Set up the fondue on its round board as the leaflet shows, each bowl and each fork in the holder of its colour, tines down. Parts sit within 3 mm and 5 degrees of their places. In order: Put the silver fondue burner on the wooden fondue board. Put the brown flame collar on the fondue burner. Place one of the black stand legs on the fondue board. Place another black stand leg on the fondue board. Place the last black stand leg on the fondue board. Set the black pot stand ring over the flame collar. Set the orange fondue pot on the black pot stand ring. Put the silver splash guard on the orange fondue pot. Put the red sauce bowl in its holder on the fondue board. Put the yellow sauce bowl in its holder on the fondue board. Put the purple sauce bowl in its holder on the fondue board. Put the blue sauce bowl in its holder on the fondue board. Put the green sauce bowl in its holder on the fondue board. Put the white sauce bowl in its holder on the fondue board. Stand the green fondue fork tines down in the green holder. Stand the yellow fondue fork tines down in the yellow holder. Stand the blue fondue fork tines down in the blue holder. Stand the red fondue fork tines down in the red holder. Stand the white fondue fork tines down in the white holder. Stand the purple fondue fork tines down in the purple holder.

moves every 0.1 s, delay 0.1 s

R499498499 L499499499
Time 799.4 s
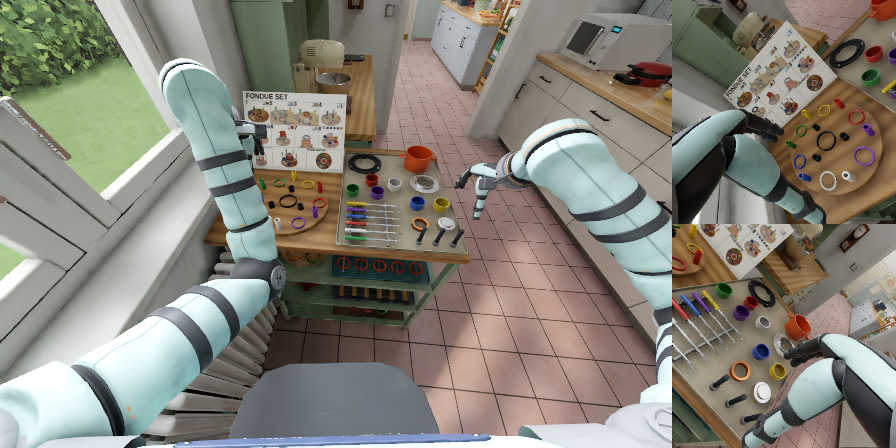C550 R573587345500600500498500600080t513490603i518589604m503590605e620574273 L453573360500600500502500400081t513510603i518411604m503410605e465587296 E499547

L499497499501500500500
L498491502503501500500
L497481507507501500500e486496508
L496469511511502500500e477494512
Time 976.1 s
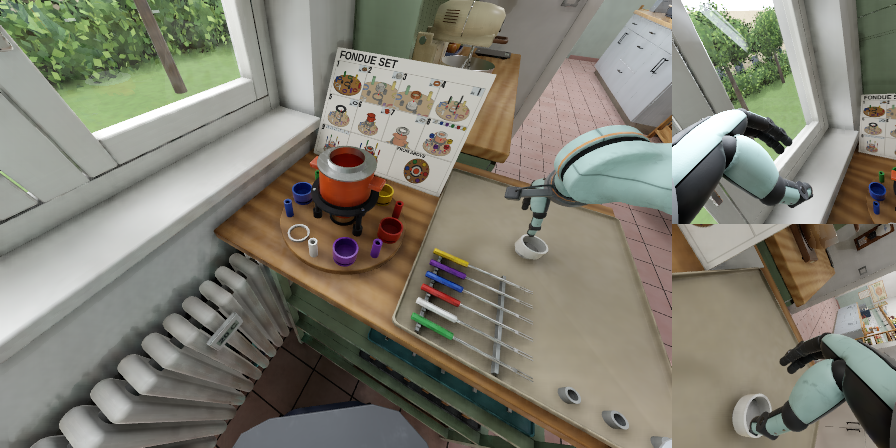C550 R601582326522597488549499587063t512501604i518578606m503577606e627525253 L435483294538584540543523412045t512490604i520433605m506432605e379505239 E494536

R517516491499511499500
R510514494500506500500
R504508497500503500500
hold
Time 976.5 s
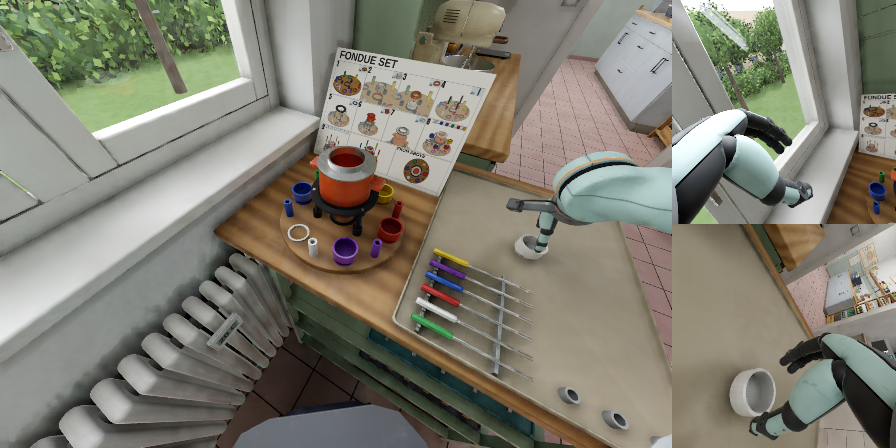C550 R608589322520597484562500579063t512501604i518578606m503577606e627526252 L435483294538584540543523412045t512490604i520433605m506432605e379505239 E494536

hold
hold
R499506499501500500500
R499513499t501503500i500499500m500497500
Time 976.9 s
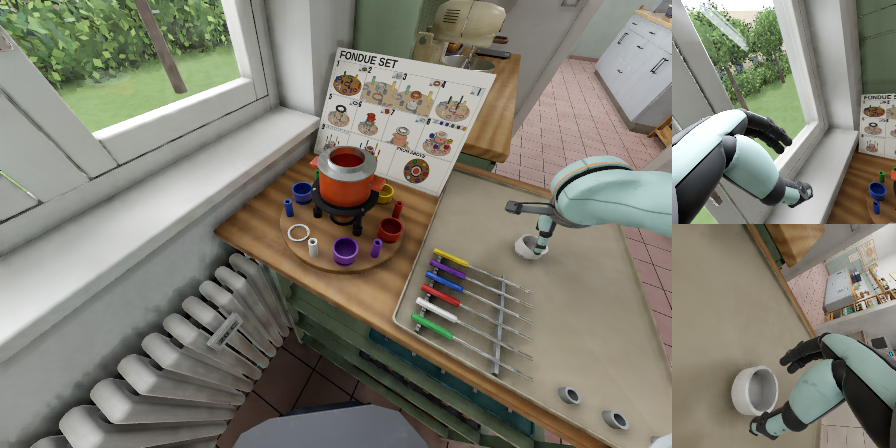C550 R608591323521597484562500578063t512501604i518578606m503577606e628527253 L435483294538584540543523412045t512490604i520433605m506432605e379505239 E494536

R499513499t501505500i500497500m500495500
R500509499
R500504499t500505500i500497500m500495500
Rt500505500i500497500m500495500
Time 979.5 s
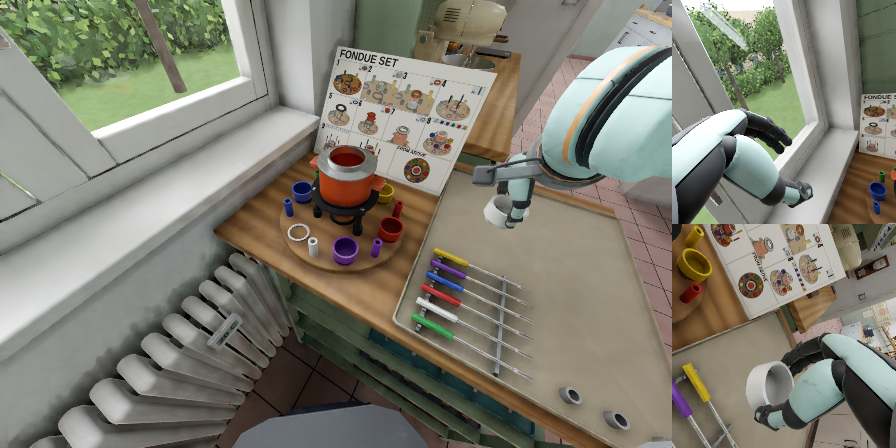C550 R560556311525597493528499596044t513511604i518568605m504567605e613517276 L435483294538584540543523412045t512490604i520433605m506432605e379505239 E494536

R445486499500487501500e460477530
R445488500500487501500e458482528
R445490503500487501500e456487527
R445493506500487501500e456495527
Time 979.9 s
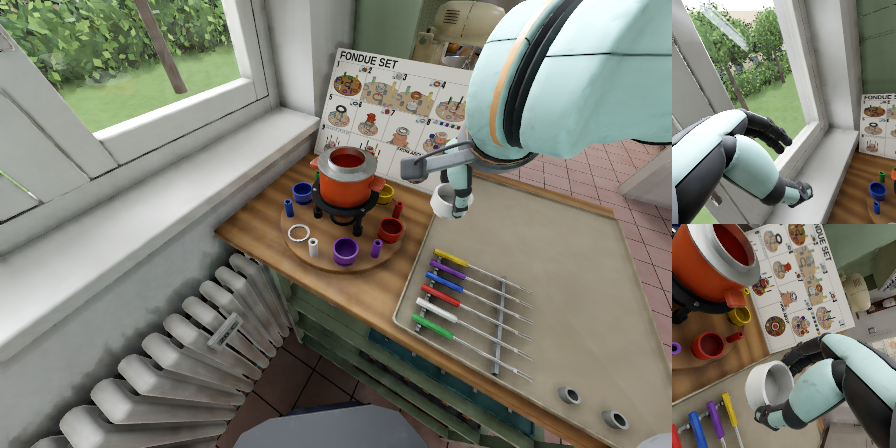C550 R536551312526596498509500600043t513511604i519568605m504566605e595508288 L435483294538584540543523412045t512490604i520433605m506432605e379505239 E494536

R446496509500487501500e457504527
R447498511501487501500e457511526
R447501513501487501500e457516524
R448505514500487501500e457523523
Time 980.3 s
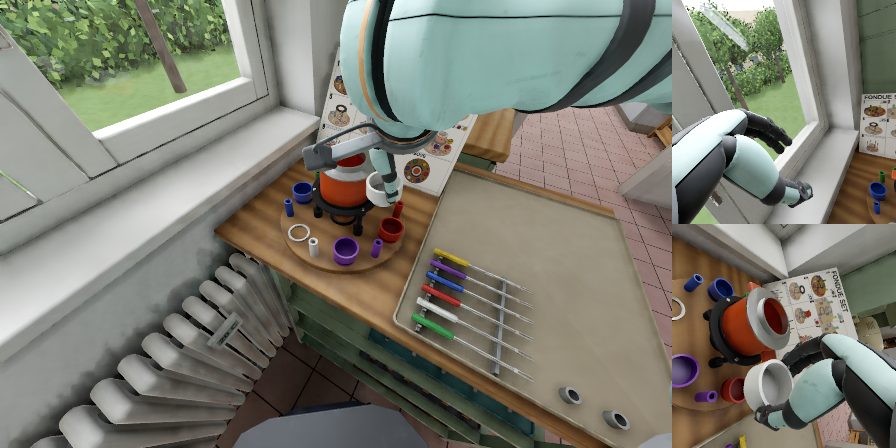C550 R512550317527596503490500599043t513511604i519568605m504566605e575511299 L435483294538584540543523412045t512490604i520433605m506432605e379505239 E494536

R450509516500487501500e459531521
R451514518501488501500e460535518
R456523519501489501500e463544516
R462530517501490501500
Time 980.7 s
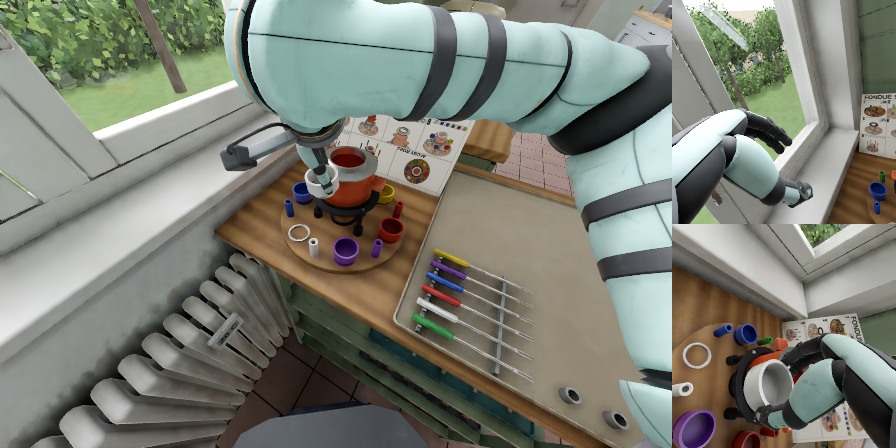C549 R490555325526596507472501596043t513511604i519568605m504566605e557525307 L435483294538583540543523413045t512490604i520433605m506432605e379505239 E494536

R474541513501493501500
R486549507501496502500
R495551502
R500547499501499501500e501541501
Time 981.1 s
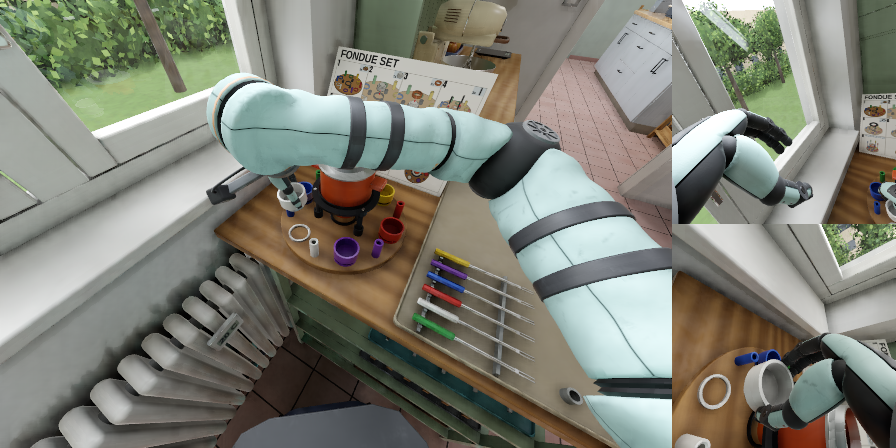C550 R480574330525597509464501593043t513511604i519568605m504566605e552543309 L435483294538584540543523412045t512490604i520433605m506432605e379505239 E494536

R501536498t502518497
R501524499
R500511499
hold
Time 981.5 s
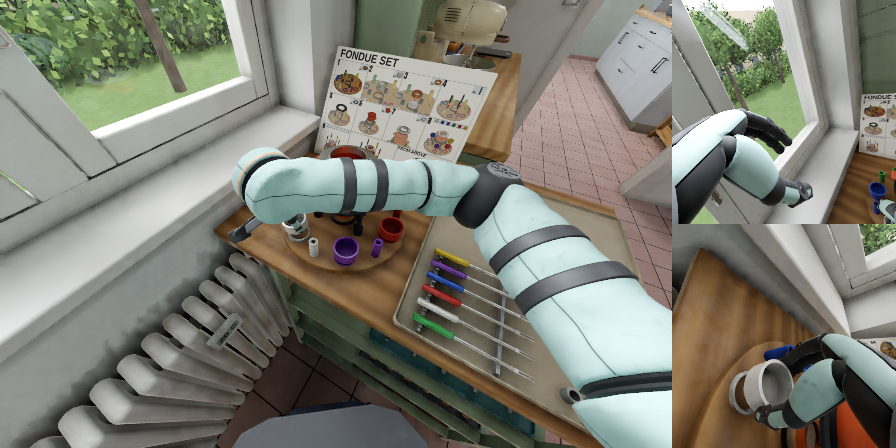C550 R479589330524597509463500593043t513511604i519568605m504565605e552552309 L435483294538583540543523412045t512490604i520433605m506432605e379505239 E494536

hold
hold
R502499499
hold
R502498499500500501500
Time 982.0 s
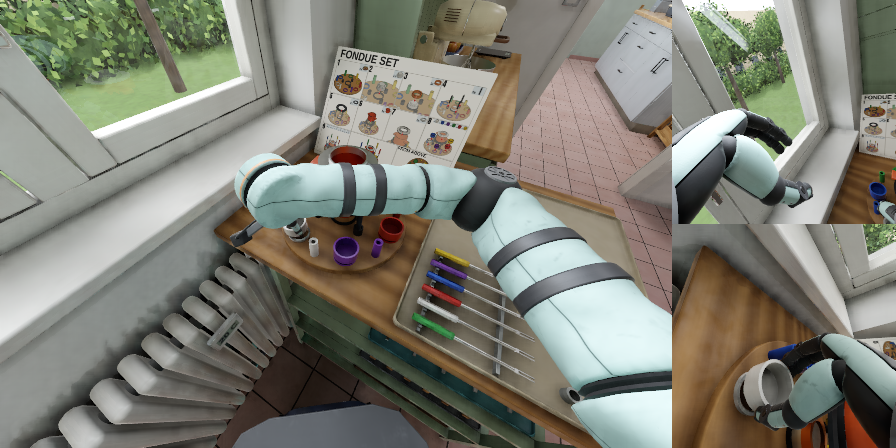C550 R480589330524597510463500593043t513511604i519568605m504565605e552552309 L435483294538583540543523412045t512490604i520433605m506432605e379505239 E494536

R503498500499500504500
R505499500498500505500
R506499500498500506500
R505501500499500505500
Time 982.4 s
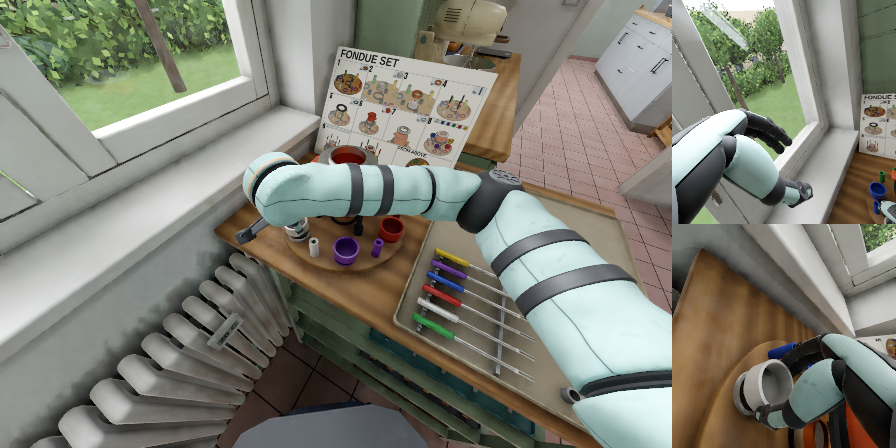C550 R481589330519598508463500593043t513511604i519568605m504565605e557554309 L435483294538583540543523412045t512490604i520433605m506432605e379505239 E494536

R503503500499500503500
R502505500499500502500
R501505499
R501503499
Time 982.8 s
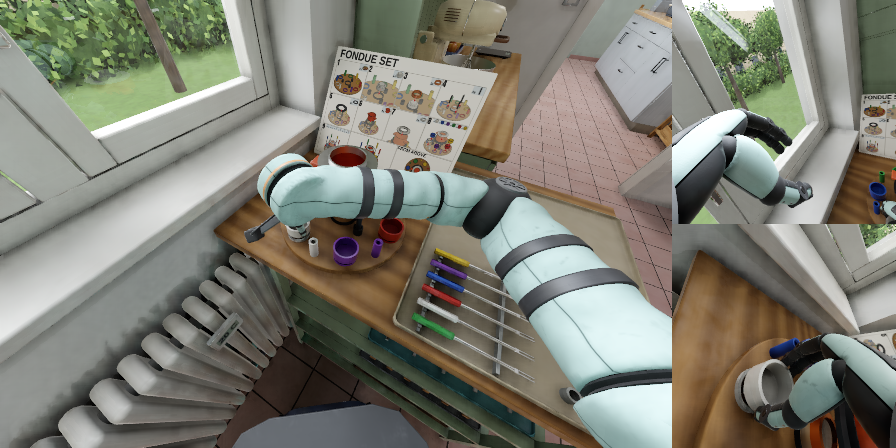C550 R481591330514599506463499593043t513511604i519568605m504565605e558557308 L435483294538583540543523412045t512490604i520433605m506432605e379505239 E494536

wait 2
R501499499
hold
Rt501509499i499494499m500497499
Rt501500500i500500501m500499500
Rt500499500i500501500m500501500
Rt500499500i500502500m500502500
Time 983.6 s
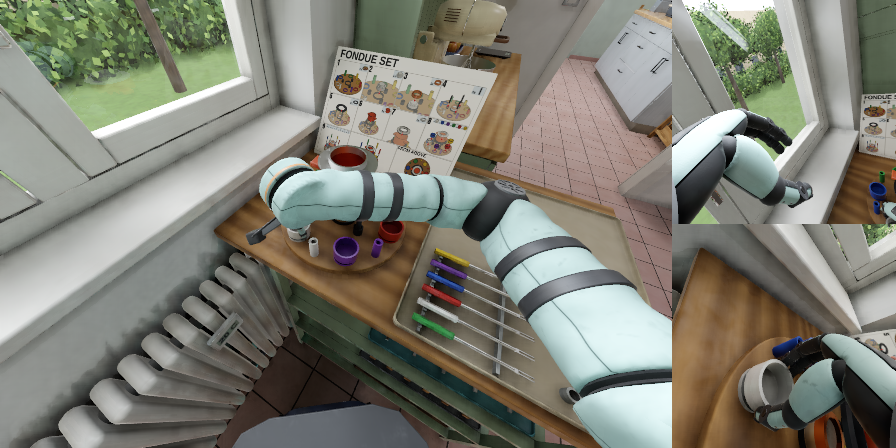C550 R481592330514599506463499593047t513509604i519570605m504567605e558557308 L435483294538583540543523412045t512490604i520433605m506432605e379505239 E494536

Rt500498500i500502500m500503500
R501499499t500498500i500503500m500503500
R501494499t500492500i500507500m500509500
R501485499t499494500
R501481499i499504500
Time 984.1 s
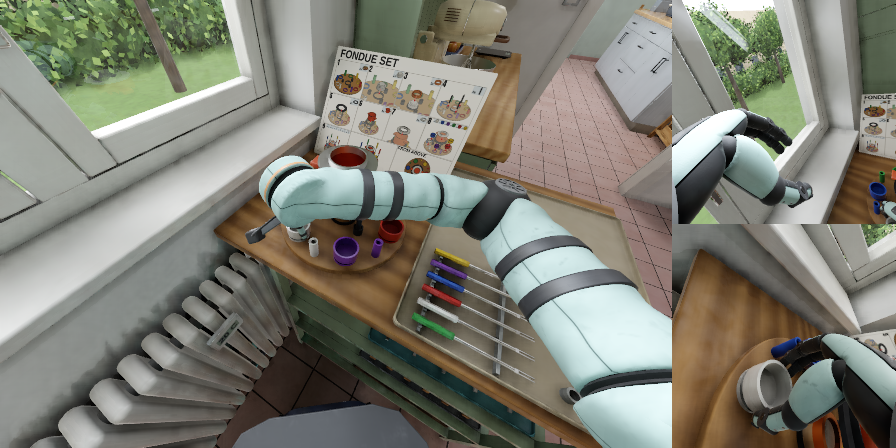C550 R481590330514599506463499593059t513503605i519576605m503574605e558555308 L435483294538583540543523412045t512490604i520433605m506432605e379505239 E494536

R501483499m500503500
R501488499
R501493499
hold
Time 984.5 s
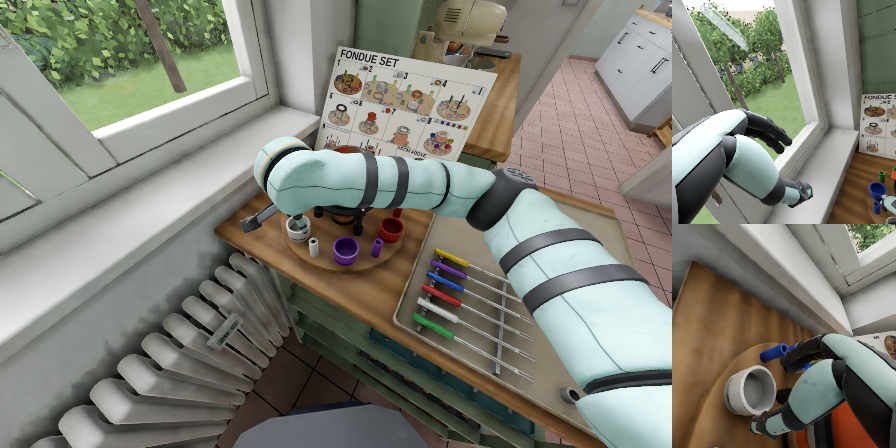C550 R481585330514599506463499593062t513502604i518577605m503577605e558552309 L435483294538583540543523412045t512490604i520433605m506432605e379505239 E494536

hold
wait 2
R502499498
hold
hold
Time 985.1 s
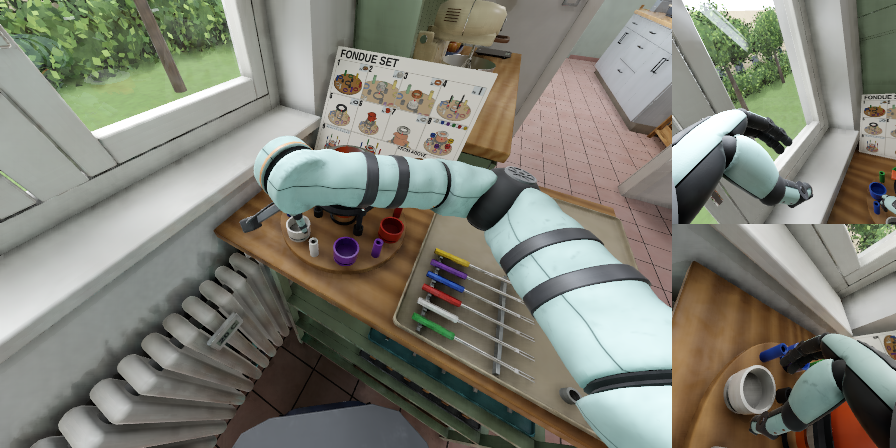C550 R481585330514599506463499593062t513502604i518577605m503577605e558552309 L435483294538583540543523412045t512490604i520433605m506432605e379505239 E494536

hold
Ri500501500m500499500
Rt500497500i499504500m500490499
Rt500493500i497508500m500473486
Rt500490499i496510499m501462467
Rt500491499i496508498m502471461
Rt500494499
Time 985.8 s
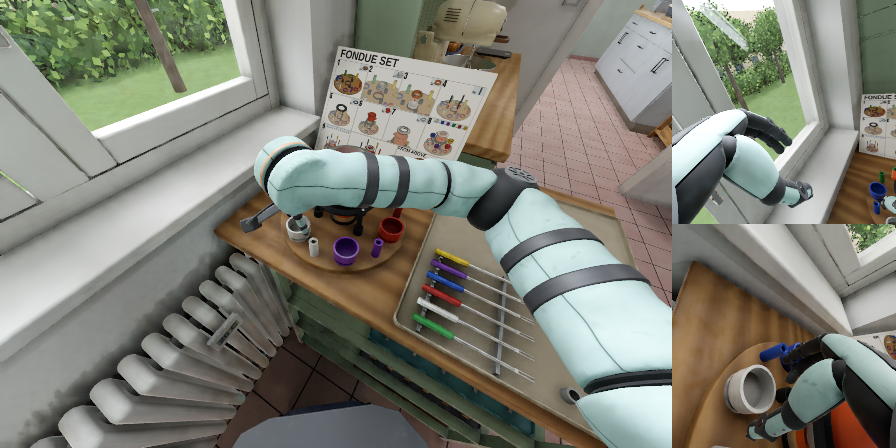C550 R481585330514599506463499593058t513494604i515586605m504544585e558552309 L435483294538583540543523412045t512490604i520433605m506432605e379505239 E494536

Rm501497487
Rm500499495
hold
R502490499t500505501i500494501
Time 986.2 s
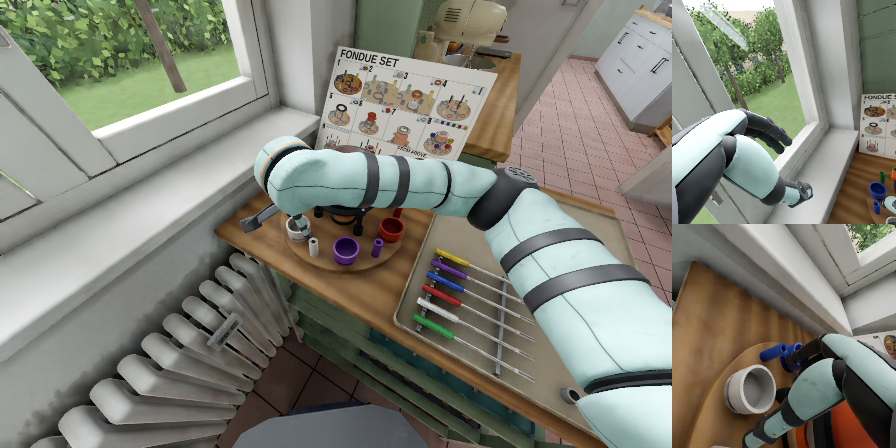C550 R481585330514599506463499593059t512490603i513587605m505537563e558552309 L435483294538583540543523412045t512490604i520433605m506432605e379505239 E494536

R502474498t500511501i500489501
R507461494500502499500t500512501i500488500
R514455488500506496500t500513500i500493499
R523458481499510494500t500511500i500494499
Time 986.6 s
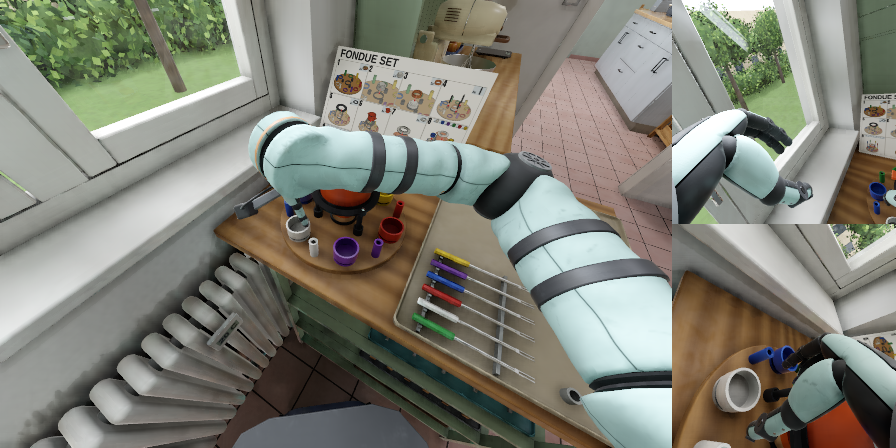C550 R484573329516599506466500594042t513500605i513574606m505537563e559538309 L435483294538583540543523412045t512490604i520433605m506432605e379505239 E494536

R530468474499514492500t500512500i500490500
R535480470499516490500t500512500i500488500
R537490469498516489500t500510500i500488500
R537497470498517489500t500509500i500494500
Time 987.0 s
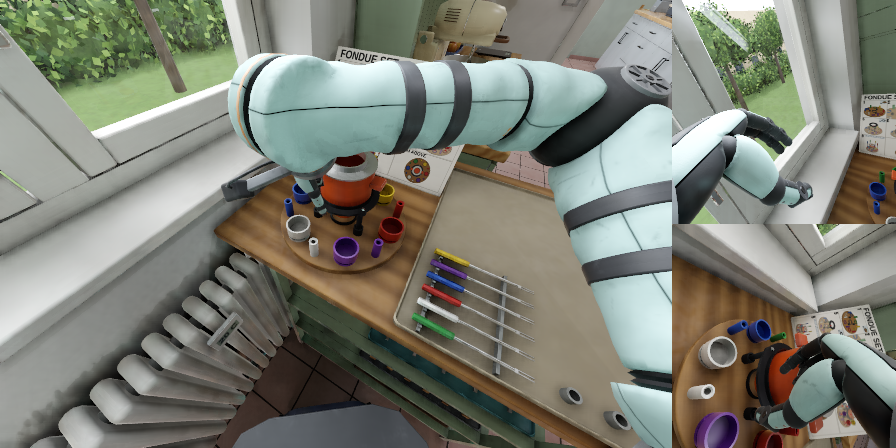C550 R497562317528596501486503599024t513514605i513564606m505537562e563514303 L435483294538583540543523412045t512490604i520433605m506432605e379505239 E494536

R537503470498517489500t500502500i500495500e500459479
R537508469498517489500t500503500e496458475
R537512469498517489500t500501499i500497499e491459473
R537516470498517489500t501507498i501491498m500500499e487467475
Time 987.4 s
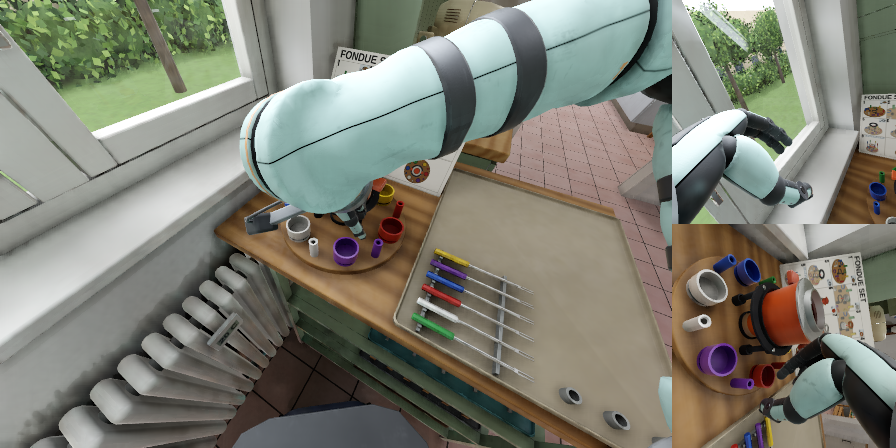C550 R514564304542590490512505599015t513519605i513558606m505537562e562495292 L435483294538583540543523412045t512490604i520433605m506432605e379505239 E494536

R537521470498517489500t500501500i500498500m501500500e482476480
R537526470498516489500t500506499i500494499m500500499e480487489
R535530472498516490500t501510498i501491497m500500497e476495495
R531534475499514491500t500499501i500503501m500500501e471504502
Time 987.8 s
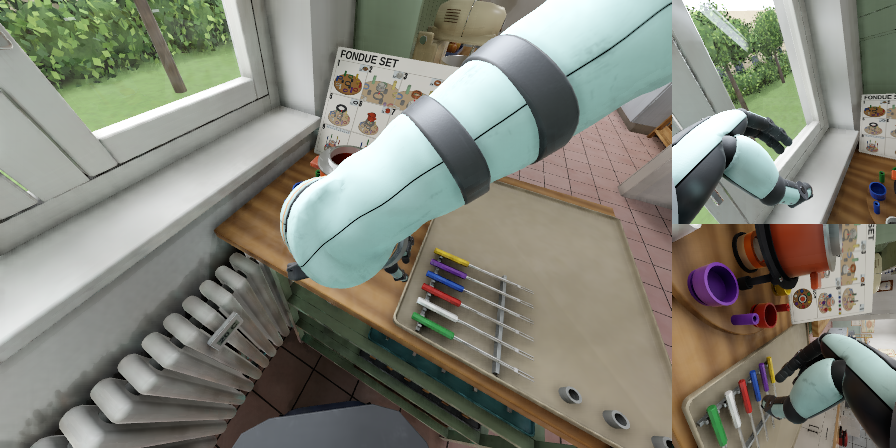C550 R530575291551583477536503593008t513523604i513553605m505536562e553489286 L435483294538583540543523412045t512490604i520433605m506432605e379505239 E494536

R526538479499512493500i499506501m500500501e467511506
R519535485499508495500
R511526491500504497500
R505515496
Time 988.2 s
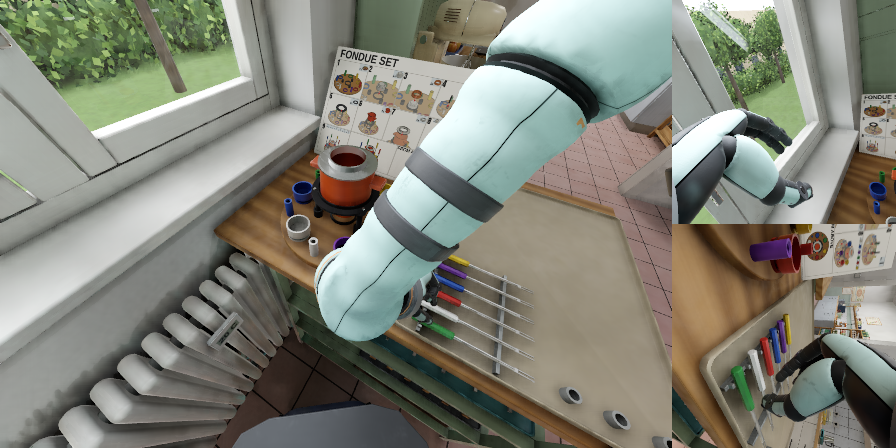C550 R540590283555577468551500586011t513522605i513556605m505537562e541495289 L435483294538583540543523412045t512490604i520433605m506432605e379505239 E494536

R502506498
hold
hold
hold
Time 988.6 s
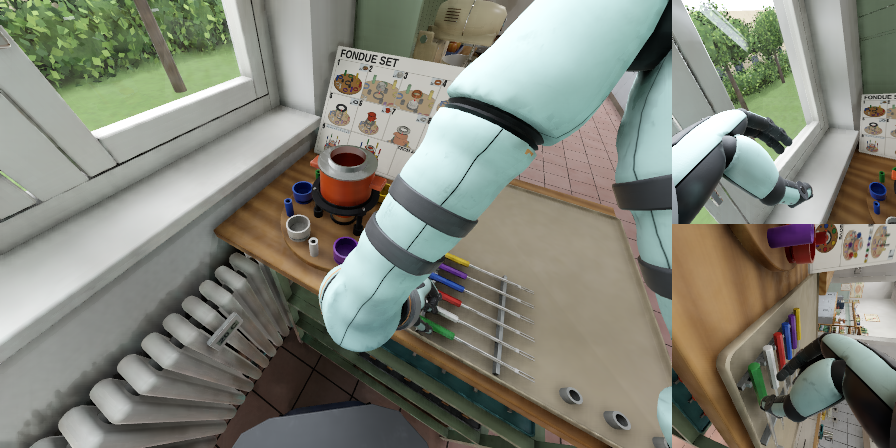C550 R540593282555577468551500586012t513522605i513556605m505537562e540496290 L435483294538583540543523412045t512490604i520433605m506432605e379505239 E494536

R501505499499499501500e495504501
R501511499e489506501
R501511499500499500500e488508502
R501508499t500505499i500498500
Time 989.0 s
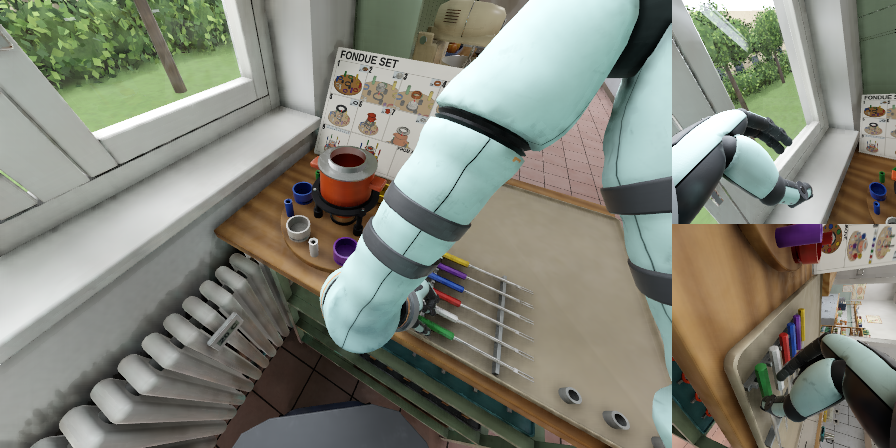C550 R540597282555577467550501586012t513522605i513556605m505537562e536498291 L435483294538583540543523412045t512490604i520433605m506432605e379505239 E494536

R501504499t500507500i500496501
hold
Rt500504500i501495500
Rt500505500i501493500
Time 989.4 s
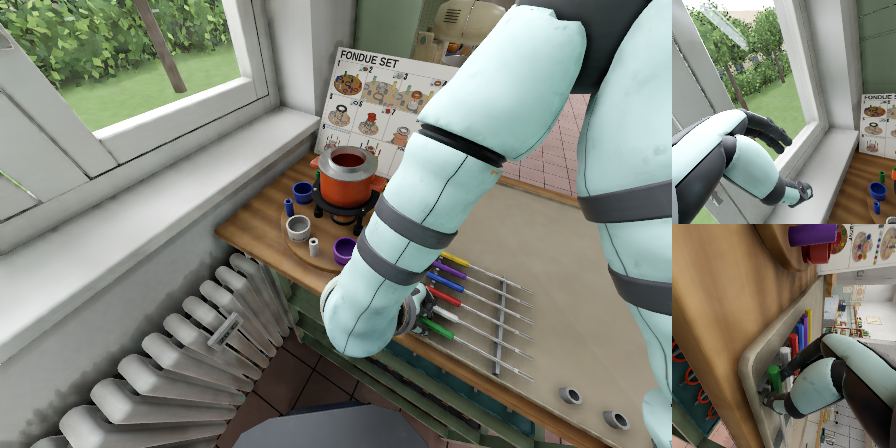C550 R540599282555577468550500587005t513527605i513553606m505537562e535499291 L435483294538583540543523412045t512490604i520433605m506432605e379505239 E494536

Rt500505500i501493500
Rt500502499i500497499
Rt501506498i501494497m500500499
Rt501507497i501492496m500500497
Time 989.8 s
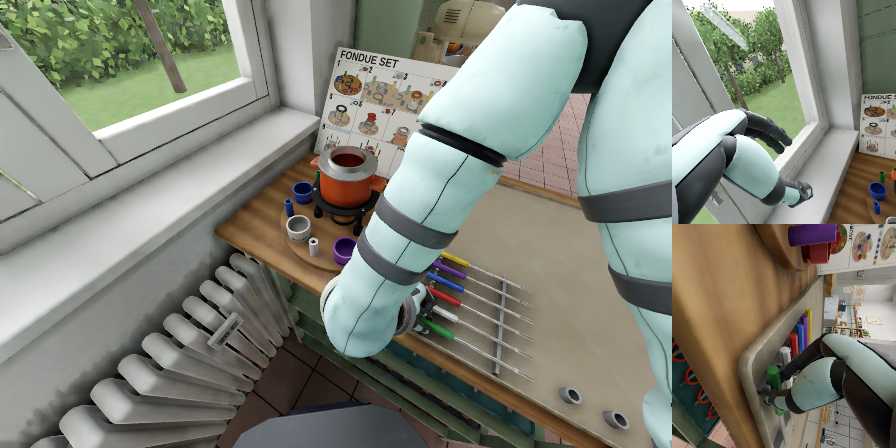C550 R540599282555577468550500587002t512528605i513550606m505537562e535499291 L435483294538583540543523412045t512490604i520433605m506432605e379505239 E494536

Rt501509497i501491497
R500498500t501506499i501494499m500500497
R500491500t501505499i501495499m500500497
R501482501500500501500
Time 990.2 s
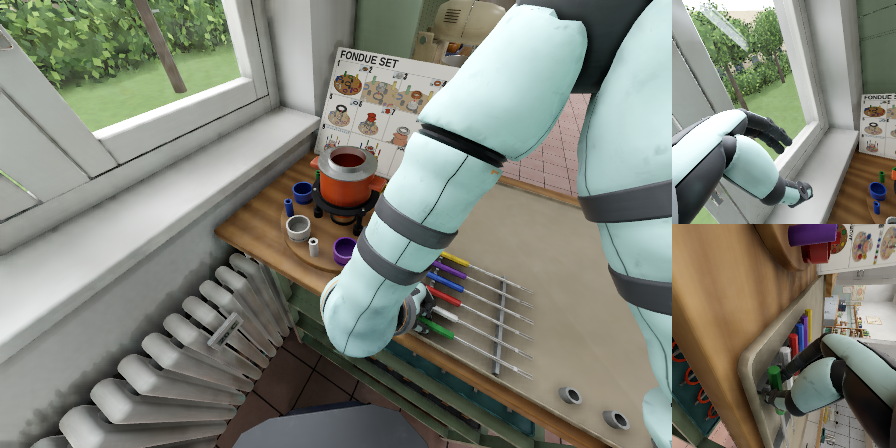C550 R540598282555577468550500587002t512529605i513550606m505537559e536498290 L435483294538583540543523412045t512490604i520433605m506432605e379505239 E494536

R502470507501499503500t501506498
R502460515502499505500e540470483
R502456523504499508500e551473481
R502456529505499510500e555479480
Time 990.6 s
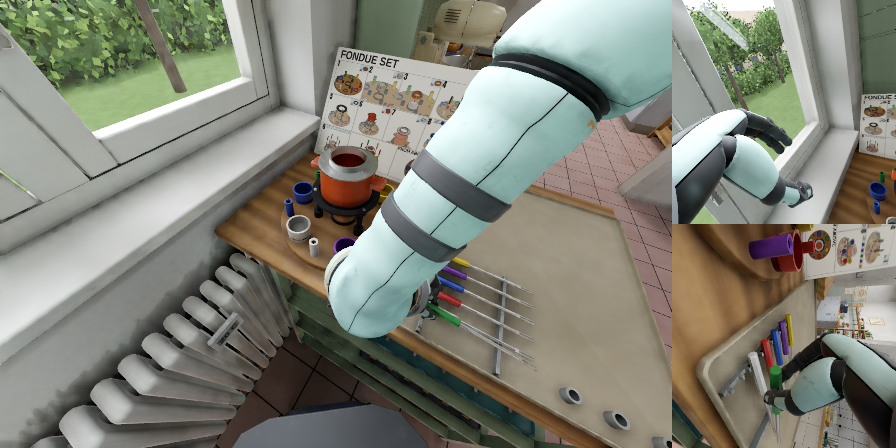C550 R540584288551581470549502587002t513529605i513550606m505537557e553486283 L435483294538583540543523412045t512490604i520433605m506432605e379505239 E494536

R500456533505498512500t500507498i500493498
R498458535506498512500t500508498i501493498m500500499e552498488
R497459536506498513500i501492498m500500498e548507495
R497460537506498513500e541511497
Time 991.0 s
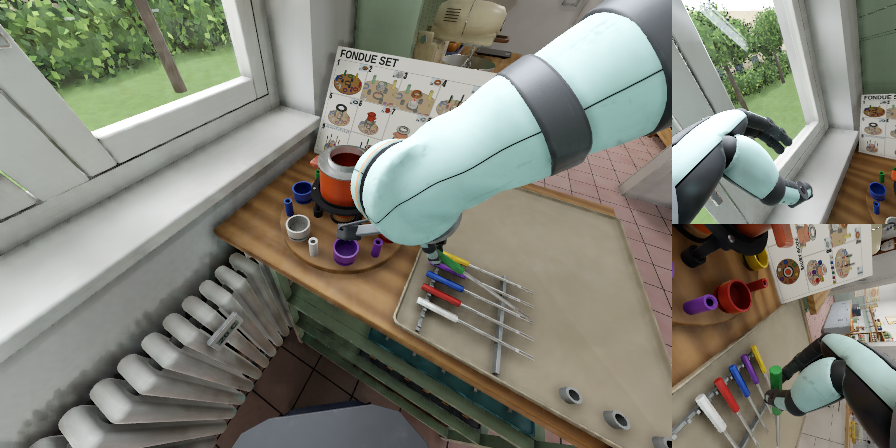C550 R539566303535591478546504589001t513529605i513550606m505537557e576483276 L435483294538583540543523412045t512490604i520433605m506432605e379505239 E494536

R495461537507498514500t501508498e534515501
R493462537507498515500i501492497m500501499e526516503
R491462538508498515500
R489463537508497515500
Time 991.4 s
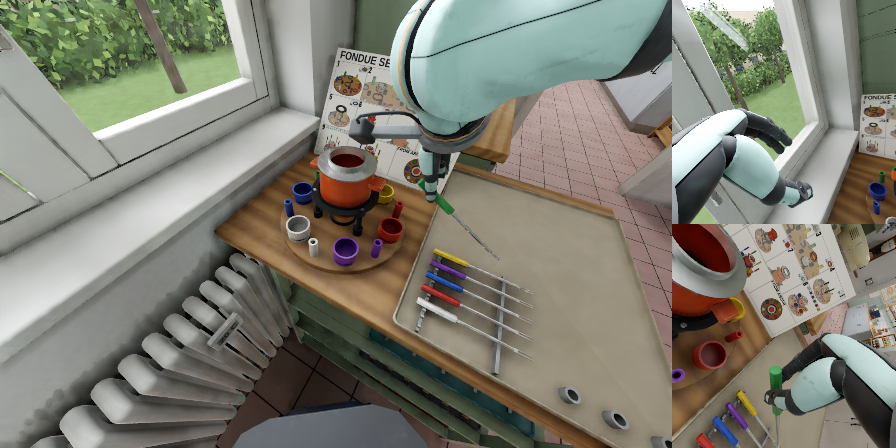C550 R535549320514598487543506590002t513529605i513549606m505537555e588489276 L435483294538583540543523412045t512490604i520433605m506432605e379505239 E494536

R486464537508497516500
R484466537508498517500
R482467536508498517500
R480468536508497517500
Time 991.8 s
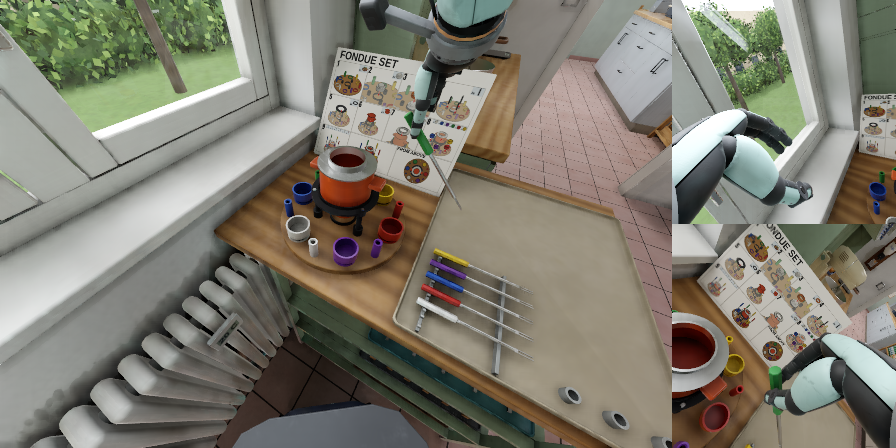C550 R527534337490599498538506592002t513529605i513549605m506538555e588492279 L435483294538583540543523412045t512490604i520433605m506432605e379505239 E494536

R478469535509497518500
R475471534509498518500
R473475533509498518500
R470478532509498518500
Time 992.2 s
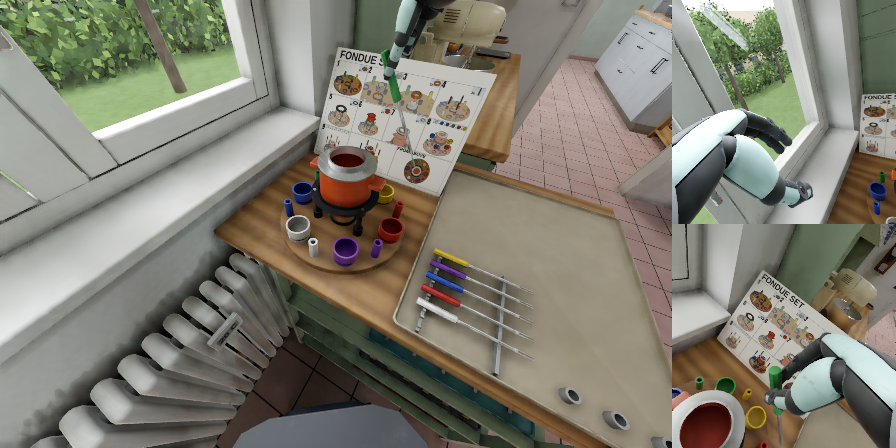C550 R516521353464593508533505594002t513529605i513549605m506538555e584495285 L435483294538584540543523412045t512490604i520433605m506432605e379505239 E494536

R468482530508497518500
R466487529508497518500
R465497528509498518500
R465509526508498517500
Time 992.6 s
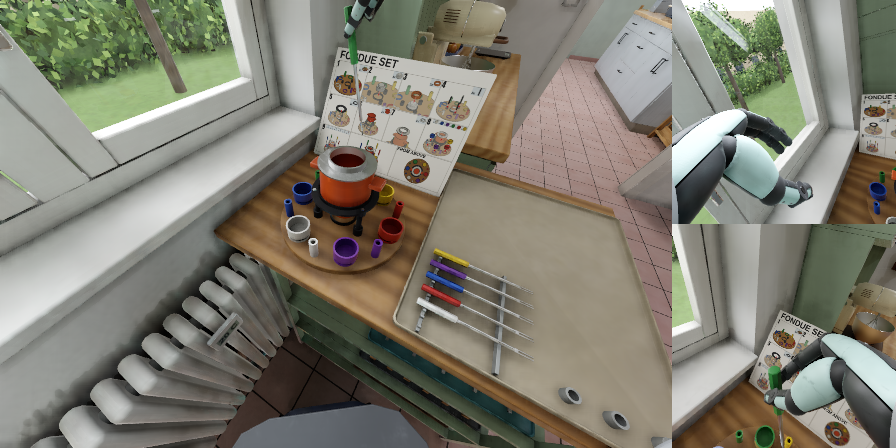C550 R501514367441579515528502596002t513529605i513549605m506538555e576500293 L435483294538584540543523413045t512490604i520433605m506432605e379505239 E494536

R474528517506499513500
R485544509504500508500e502520511
R494549503e504518509
R499546499e505518508
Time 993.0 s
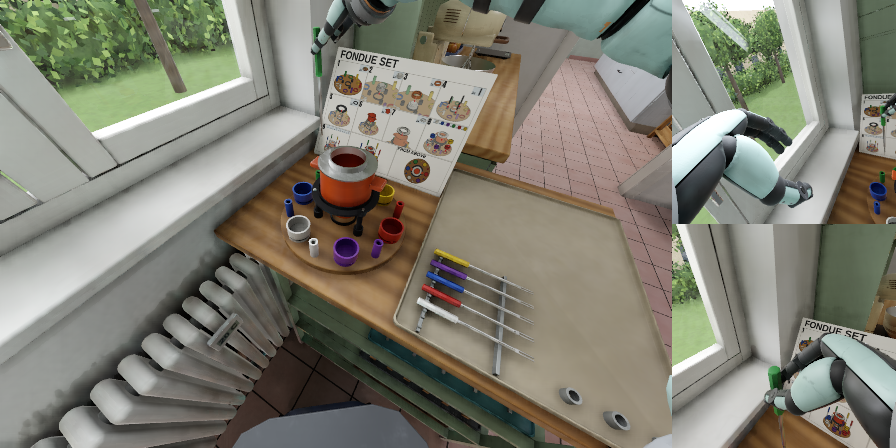C550 R490528374430568520527500596002t513529605i513549605m506538555e575508297 L435483294538583540543523412045t512490604i520433605m506432605e379505239 E494536

R501534498t501506498i501495498e504514506
R501522498i501495499m500499501e503511504
R500510498e500505502
R500503499500499500500m500499502
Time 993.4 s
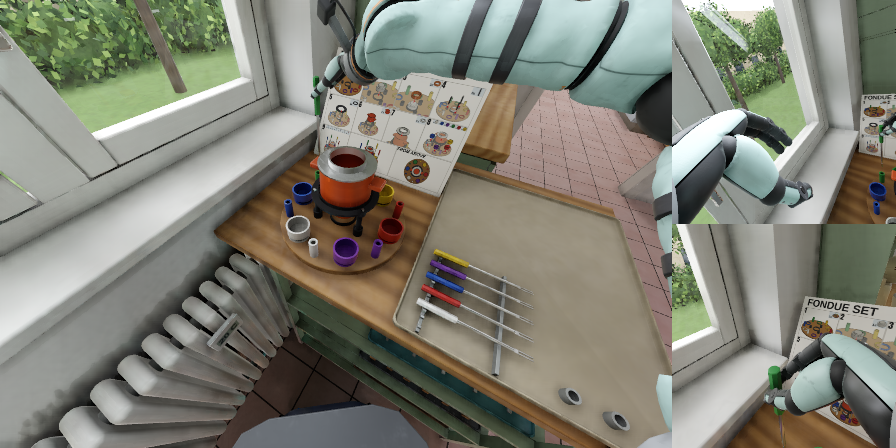C550 R490542374429568520527500596002t513529605i513550606m506537555e576512299 L435483294538584540543523412045t512490604i520433605m506432605e379505239 E494536

Rt500505499
hold
R501499498
R501503497501500500500
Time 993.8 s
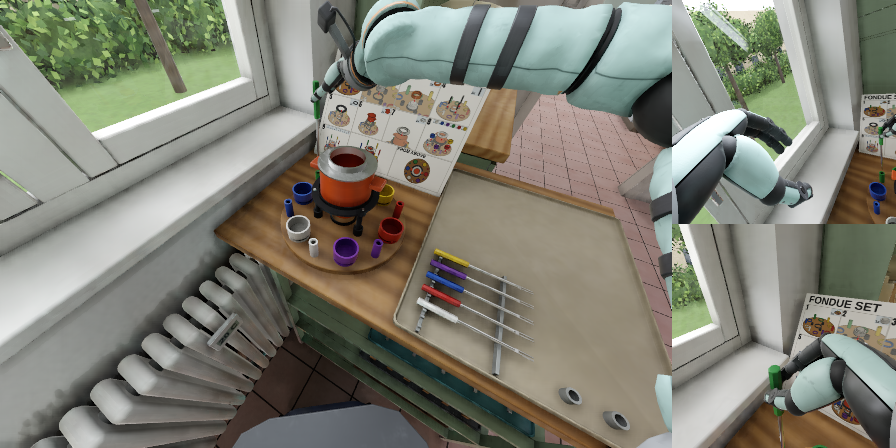C550 R490542374429568520526499597002t513529605i513550606m506537557e577512299 L435483294538583540543523412045t512490604i520433605m506432605e379505239 E494536

R500508497
R500508497501500500500
R500506497
hold
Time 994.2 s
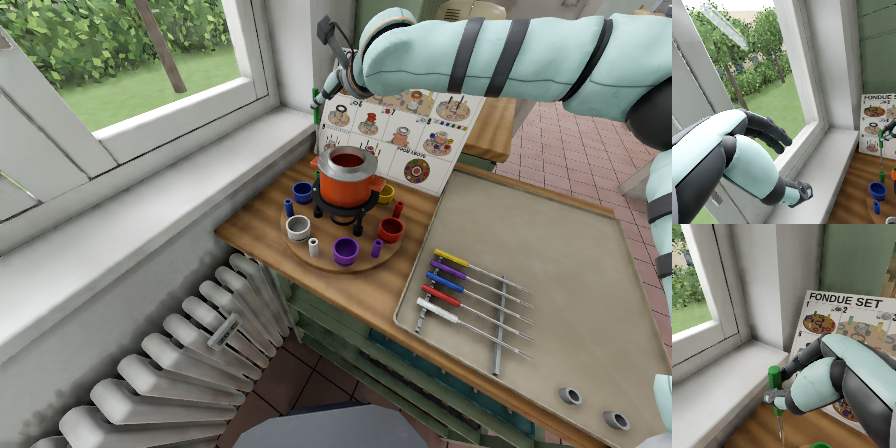C550 R490546373429567520526498597002t513529605i513550606m506537557e577514300 L435483294538583540543523412045t512490604i520433605m506432605e379505239 E494536

hold
R501499499
hold
hold
